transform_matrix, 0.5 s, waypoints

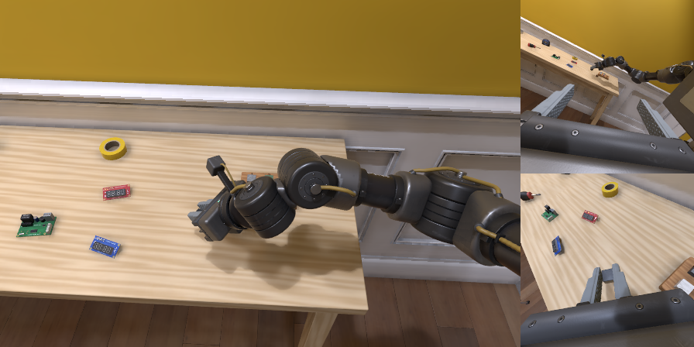R 580 -630 70, 63 -38 -67, -52 -86 0, 19. L 452 115 268, 5 -100 -7, -97 -7 22, 110. Camera 444 -229 672, 3 -64 -76, -100 -5 1
right matrix: 0.578 -0.516 0.633 0.580 -0.348 -0.857 -0.380 -0.630 0.738 0.000 -0.675 0.070; gripper: 0.019
left matrix: 0.226 -0.973 0.052 0.452 -0.056 -0.066 -0.996 0.115 0.973 0.222 -0.069 0.268; gripper: 0.110

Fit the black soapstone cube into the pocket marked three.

right matrix: 0.674 -0.110 0.730 0.432 -0.076 -0.994 -0.080 -0.737 0.735 -0.001 -0.678 0.083; gripper: 0.000
left matrix: 0.225 -0.973 0.052 0.451 -0.056 -0.066 -0.996 0.115 0.973 0.221 -0.070 0.268
